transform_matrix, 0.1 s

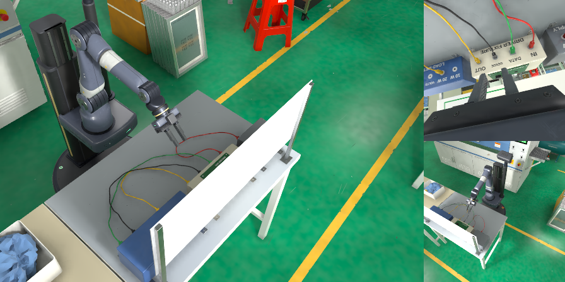R 593 22 167, 73 0 -69, 0 100 0, 31. Base. Camera 1277 -707 1345, -38 53 -76, 76 64 6
matrix: -0.687 0.003 0.727 0.593 0.000 1.000 -0.003 0.022 -0.727 -0.002 -0.687 0.167; gripper: 0.031
base: 0.000 0.000 0.000

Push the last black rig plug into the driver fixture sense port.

matrix: -0.691 0.002 0.723 0.578 0.000 1.000 -0.003 0.022 -0.723 -0.002 -0.691 0.176
